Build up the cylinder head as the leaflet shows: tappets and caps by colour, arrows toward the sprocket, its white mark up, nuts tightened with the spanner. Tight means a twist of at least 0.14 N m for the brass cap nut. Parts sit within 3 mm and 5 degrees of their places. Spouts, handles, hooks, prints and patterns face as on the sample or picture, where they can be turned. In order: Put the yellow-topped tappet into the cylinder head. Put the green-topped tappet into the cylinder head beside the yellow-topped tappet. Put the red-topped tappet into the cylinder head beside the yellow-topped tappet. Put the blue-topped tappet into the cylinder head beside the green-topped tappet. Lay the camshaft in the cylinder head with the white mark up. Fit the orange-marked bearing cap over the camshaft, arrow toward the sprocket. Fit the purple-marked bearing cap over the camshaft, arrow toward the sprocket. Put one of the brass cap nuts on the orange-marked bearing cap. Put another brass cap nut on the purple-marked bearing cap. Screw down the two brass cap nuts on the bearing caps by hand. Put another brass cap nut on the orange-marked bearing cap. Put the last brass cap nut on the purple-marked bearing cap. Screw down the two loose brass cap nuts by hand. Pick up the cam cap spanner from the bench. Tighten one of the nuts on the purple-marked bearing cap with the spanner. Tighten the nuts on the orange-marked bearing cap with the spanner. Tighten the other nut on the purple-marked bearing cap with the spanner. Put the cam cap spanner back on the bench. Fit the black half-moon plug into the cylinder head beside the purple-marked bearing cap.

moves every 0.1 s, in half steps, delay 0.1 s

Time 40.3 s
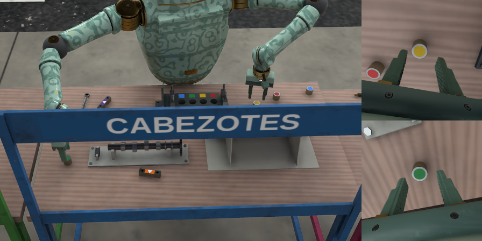C545 R397825534500600500503500400048e387756604 L582826614500600500401500510046e634738654

L500500500500428500500
L499500503500444500500
L500500500500462500500
L501500502500482500500
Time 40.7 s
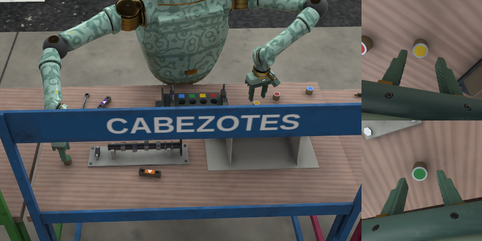C545 R397825534500600500503500400048e387756604 L582826614500600500407500464046e635742655

L500500500
hold
hold
L501508502500496500500
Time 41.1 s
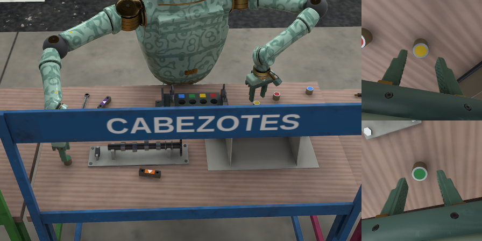C545 R397825534500600500503500400048e387756604 L582827614500600500412500453046e635742655

L503518501500492500500
L504530499500490500500
L506536501499492498500
L504534499
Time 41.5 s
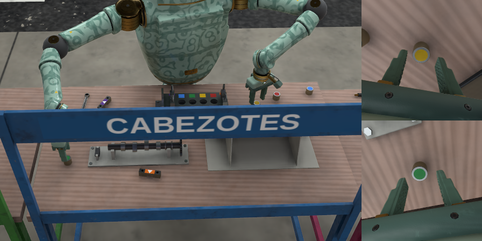C545 R397825534500600500503500400048e387756604 L583831614500600500414500448046e635744655

L501526502500498500500
L501514502
hold
hold
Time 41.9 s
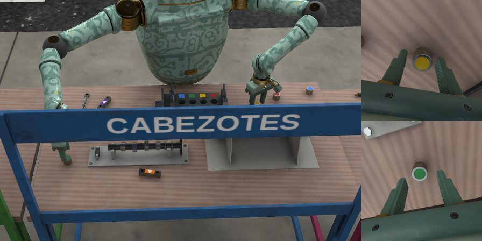C545 R397825534500600500503500400048e387756604 L583836614500600500415500447046e635748654

L498498501500500500478
hold
hold
hold
